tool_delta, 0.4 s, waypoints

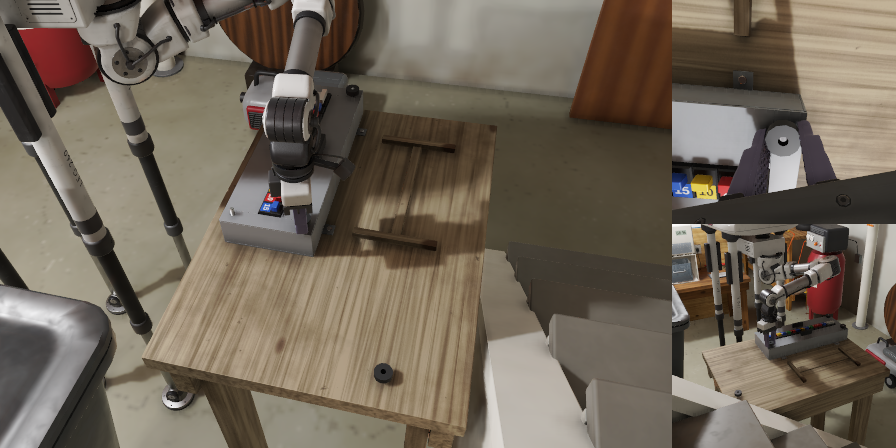R -90 777 711, 1 100 0, 8 0 -100, 27. Base. Camera 856, -3 74 67, 100 4 0

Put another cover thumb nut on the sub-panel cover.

R499501504500499612497 B500500500
